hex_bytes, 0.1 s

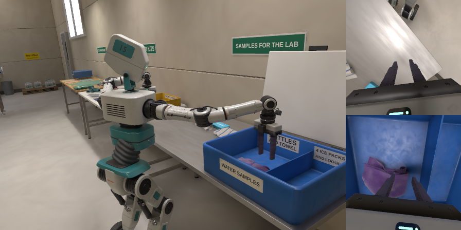R 419 556 1115, 0 100 -1, 44 -1 -90, 60. L -230 505 2021, 0 100 0, -100 0 6, 42. Base. Camera 687, -2 28 96, 100 7 0

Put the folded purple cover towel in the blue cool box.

7E780B80C7FF8017AA87A800800800800800800AB9800800800
